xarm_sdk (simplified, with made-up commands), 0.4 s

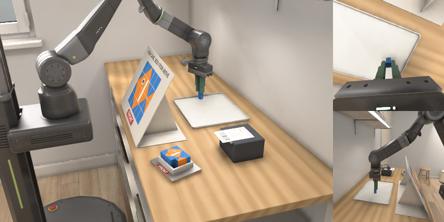R 667 37 76, 1 0 -100, -40 92 0, 15. Base. Camera 163 -1298 650, 23 87 -43, 96 -27 -3
arm.set_servo_cartesian([666.5, 37.0, 76.3, -180.0, 0.4, -156.6])
arm.set_gripper_position(118)
base.move(0.0, 0.0, 0.0)

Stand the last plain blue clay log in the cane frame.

arm.set_servo_cartesian([647.8, -52.3, 114.5, -180.0, 0.3, -156.6])
arm.set_gripper_position(96)
base.move(-0.1, -0.1, 0.0)
